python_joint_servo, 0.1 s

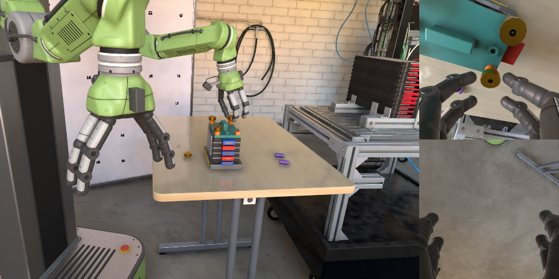R joints 34 -20 74 56 124 143 38, 410 -423 885, 0 0 -100, 61 79 0, 126, tips 18 -74 147, 18 74 147, -18 74 147, -18 -74 147. L joints -11 -18 67 53 25 -111 -9, 536 162 839, 23 16 -96, -58 82 0, 33, tips 18 25 147, 18 -24 146, -18 -24 147, -18 24 147. Torso joints 707. Base. Camera 606 -847 1099, -14 93 -33, 98 17 5
right.servo_j([0.600, -0.350, 1.291, 0.983, 2.167, 2.487, 0.657])
right.gripper.move(0.126)
right.move_thumb(0.018, -0.074, 0.147)
right.move_index(0.018, 0.074, 0.147)
right.move_middle(-0.018, 0.074, 0.147)
right.move_ring(-0.018, -0.074, 0.147)
left.servo_j([-0.187, -0.313, 1.169, 0.933, 0.429, -1.937, -0.163])
left.gripper.move(0.033)
left.move_thumb(0.018, 0.025, 0.147)
left.move_index(0.018, -0.024, 0.146)
left.move_middle(-0.018, -0.024, 0.147)
left.move_ring(-0.018, 0.024, 0.147)
torso.move(0.707)
base.move(0.000, 0.000, 0.000)

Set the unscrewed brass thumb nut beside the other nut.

right.servo_j([0.599, -0.349, 1.290, 0.983, 2.167, 2.486, 0.659])
left.servo_j([-0.121, -0.352, 1.132, 1.036, 0.543, -1.867, -0.795])
left.move_middle(-0.018, -0.024, 0.146)
left.move_ring(-0.018, 0.024, 0.146)
